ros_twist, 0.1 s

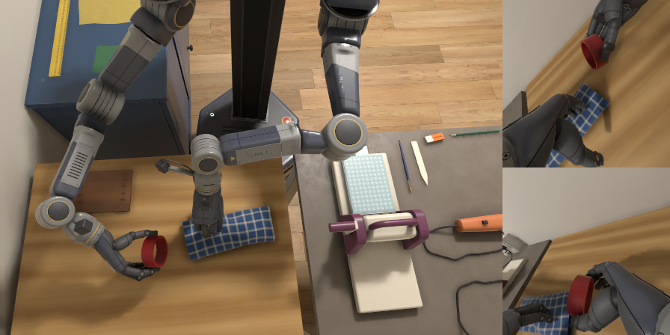R 640 -205 84, -28 81 -52, 95 14 -29, 69, tips 15 5 124, 21 89 126, 4 88 125, -13 83 122, -28 85 109. L 517 -93 48, -19 0 -98, -98 0 19, 85, tips 15 3 124, 21 -96 125, 4 -97 125, -13 -97 122, -28 -97 106. Base. Camera 714 11 939, -35 1 -94, -8 100 4

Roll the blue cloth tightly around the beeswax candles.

right_twist: {linear: {x: 0.000, y: 0.000, z: 0.000}, angular: {x: 0.00, y: 0.00, z: 0.00}}
right_gripper: {position: 0.053}
right_thumb: {thumb_x: 0.000, thumb_y: 0.000, thumb_z: 0.000}
right_index: {index_x: 0.000, index_y: 0.000, index_z: 0.000}
right_middle: {middle_x: 0.000, middle_y: 0.000, middle_z: 0.000}
right_ring: {ring_x: 0.000, ring_y: 0.000, ring_z: 0.000}
right_little: {little_x: 0.000, little_y: 0.000, little_z: 0.000}
left_twist: {linear: {x: 0.035, y: 0.056, z: 0.052}, angular: {x: 0.00, y: 0.00, z: 0.00}}
left_gripper: {position: 0.085}
left_thumb: {thumb_x: 0.000, thumb_y: 0.000, thumb_z: 0.000}
left_index: {index_x: 0.000, index_y: 0.000, index_z: 0.000}
left_middle: {middle_x: 0.000, middle_y: 0.000, middle_z: 0.000}
left_ring: {ring_x: 0.000, ring_y: 0.000, ring_z: 0.000}
left_little: {little_x: 0.000, little_y: 0.000, little_z: 0.000}
cmd_vel: {linear: {x: 0.000, y: 0.000}, angular: {z: 0.00}}
